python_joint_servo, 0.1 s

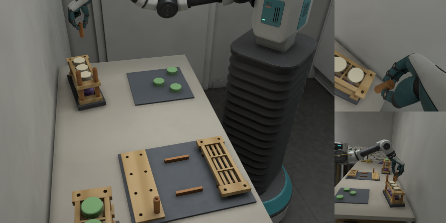R joints 64 50 48 27 -81 -5, 504 -703 262, 2 1 -100, 87 -50 1, 12, tips 15 31 124, 23 59 125, 6 56 125, -10 43 56, -22 42 51. Torso joints 401. Base. Camera 1413 501 912, -62 -49 -61, -62 78 1
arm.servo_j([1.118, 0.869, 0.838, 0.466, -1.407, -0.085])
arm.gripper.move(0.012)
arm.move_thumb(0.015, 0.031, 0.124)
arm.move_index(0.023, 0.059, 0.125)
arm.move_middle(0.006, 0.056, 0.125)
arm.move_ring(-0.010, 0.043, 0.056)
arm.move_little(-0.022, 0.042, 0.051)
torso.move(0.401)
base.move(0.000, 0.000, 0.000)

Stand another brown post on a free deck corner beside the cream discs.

arm.servo_j([1.121, 0.869, 0.830, 0.464, -1.404, -0.090])
arm.gripper.move(0.000)
arm.move_thumb(0.016, 0.046, 0.120)
arm.move_index(0.022, 0.051, 0.123)
arm.move_middle(0.006, 0.049, 0.122)
arm.move_ring(-0.010, 0.043, 0.055)
base.move(0.000, 0.000, 0.001)
